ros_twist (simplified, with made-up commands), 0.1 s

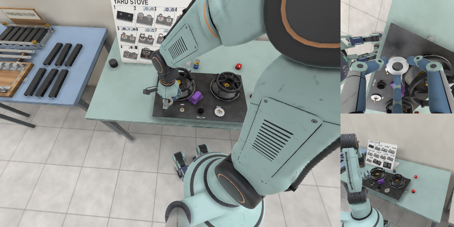R 332 110 130, 0 0 -100, 88 -48 0, 48, tips 0 -31 146, 28 17 146, -27 16 146. Base. Head -17 66. Camera 32 192 664, 39 -12 -91, -30 -96 0

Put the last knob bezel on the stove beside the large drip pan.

twist: {linear: {x: -0.092, y: -0.193, z: -0.081}, angular: {x: 0.00, y: 0.00, z: 0.00}}
gripper: {position: 0.033}
thumb: {thumb_x: 0.000, thumb_y: 0.000, thumb_z: 0.000}
index: {index_x: -0.012, index_y: 0.009, index_z: -0.005}
middle: {middle_x: 0.000, middle_y: 0.000, middle_z: 0.000}
cmd_vel: {linear: {x: 0.000, y: 0.000}, angular: {z: 0.00}}
head: {pan: 0.00, tilt: 0.00}
